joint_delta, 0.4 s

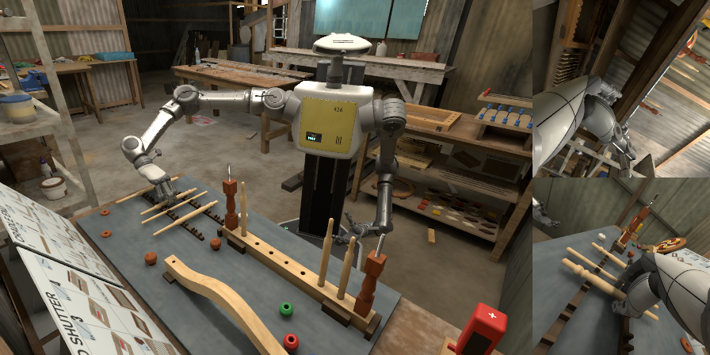R joints 47 87 -77 74 -14 62 72, 569 -478 795, 10 27 -96, 34 89 29, 25, tips 15 30 134, 26 71 136, 7 71 136, -11 43 71. L joints -39 10 -5 101 143 -62 18, 259 138 635, 32 -56 77, -84 22 50, 104, tips 9 10 133, 25 -112 135, 6 -113 135, -11 -113 131. Torso joints 571. Base. Camera 1268 165 1395, -82 -30 -49, -36 93 2

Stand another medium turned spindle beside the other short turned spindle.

R500500500500500500500475t501508499i499490499m500492499r500500500 B500500500
